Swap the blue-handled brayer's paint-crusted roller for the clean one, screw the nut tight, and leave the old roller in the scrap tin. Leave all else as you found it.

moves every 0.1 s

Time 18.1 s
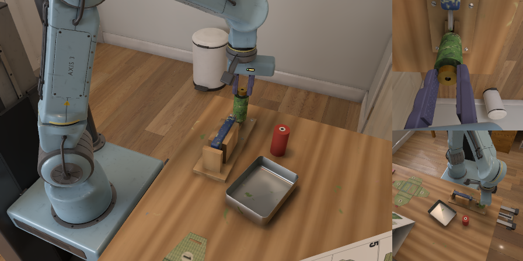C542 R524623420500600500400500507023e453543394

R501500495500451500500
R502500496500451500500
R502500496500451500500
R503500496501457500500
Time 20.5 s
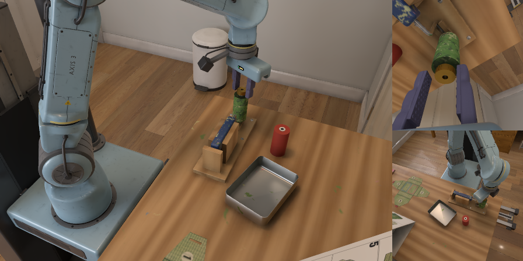C542 R525623423500600500444500583034e453544395

R506501503499549500500
R507500502500551500500e503502509
R508500501500552500500
R508500500499552500500
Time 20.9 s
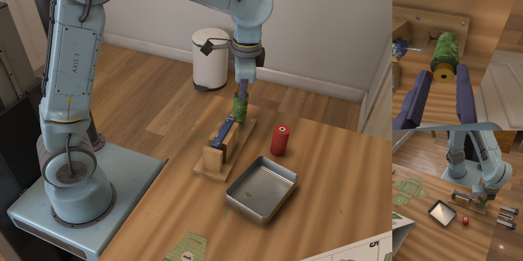C542 R528623424500600500518500598034e455545399

R508501497499552500500
R506500496500552499500
R506500495500554499500
R505500494500554500500
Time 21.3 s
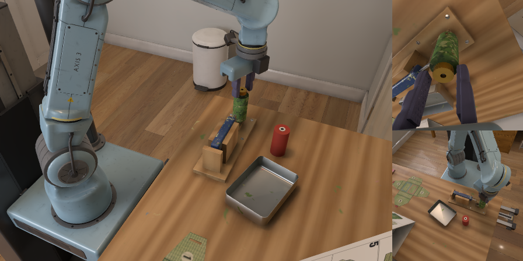C542 R531623422501600500583499556034e456545401

R503500493500554501500
R501500492499555500500
R500500492499554500500
R499500493500554500500
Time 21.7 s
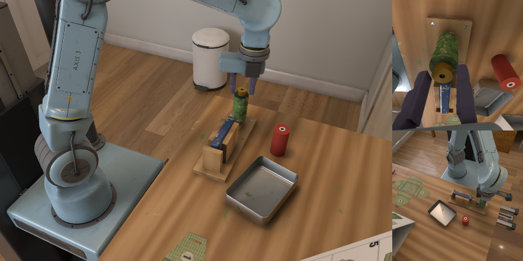C542 R531623419500600500597500477034e456546402

R497500493500554500500
R496500494499551500500e494499506
R496500495500543500500
R497500497500532500500
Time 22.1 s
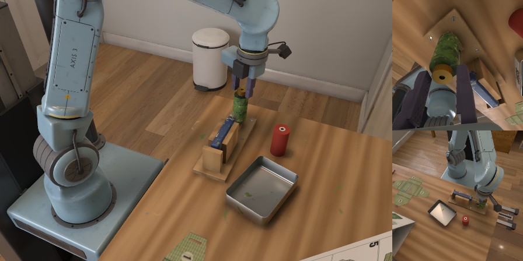C542 R530623417500600500560500420034e454545404

R498500498500517500500
R499500500500505500500
R500500500
hold
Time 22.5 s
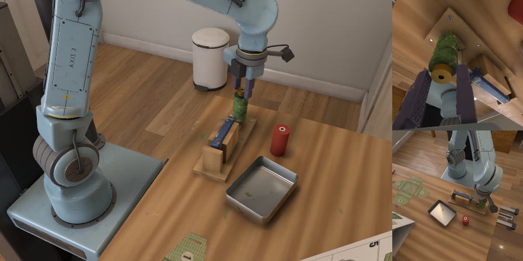C542 R529623416500600500552500414034e453545404

R500501501500500500497
R498501503
R497502505500500500467
hold
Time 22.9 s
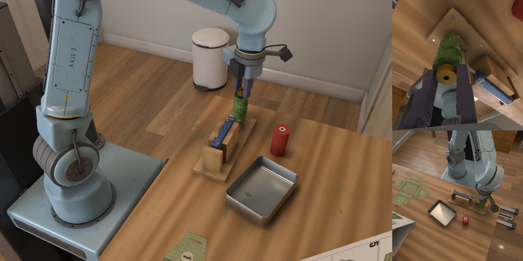C542 R529623418500600500552500414024e453545405

hold
hold
R501500501500496500500
R502500501500484500500
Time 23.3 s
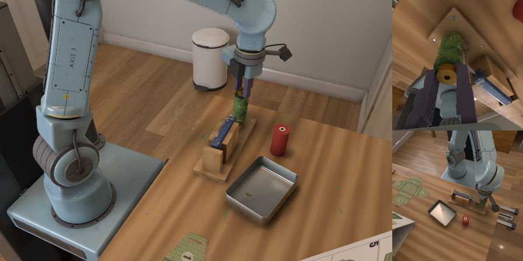C542 R529623418500600500556500417023e453545405

R502500502500471500500
R503500503500459499500
R503500504500452500500
R502500504500448500500
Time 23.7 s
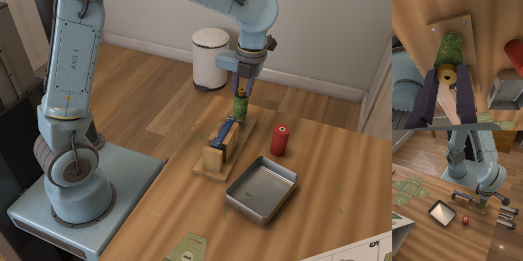C542 R530623419500600500594500467023e454545403

R501500505500447500500
R500500505500446500500
R500500505501446500500
R499500504501446500500
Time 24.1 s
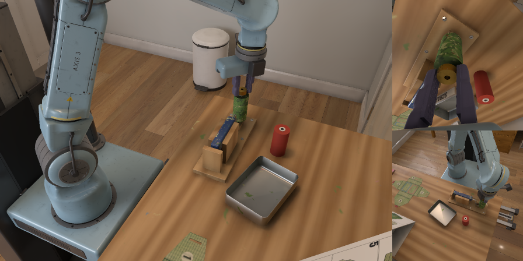C542 R530623421499600500589501545023e455545401

R497500504501446499500
R496500503501446499500
R496500502500449500500
R496501501500449500500
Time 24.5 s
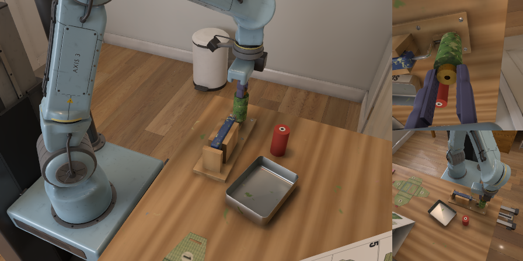C542 R528623423499600500530501595023e455545399

R495500500501449500500
R495500499501449500500
R495501499501448500500
R496501498501449500500
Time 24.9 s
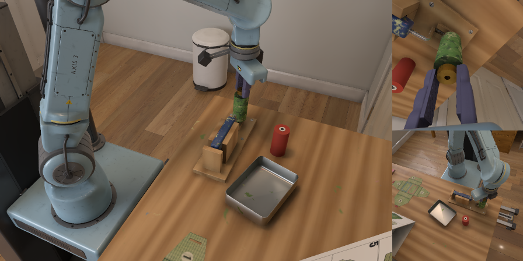C542 R526623423500600500455500589023e454544396

R496500497501449500500
R496500496501450500500e495499498
R497500495501451499500
R498500495500452499500
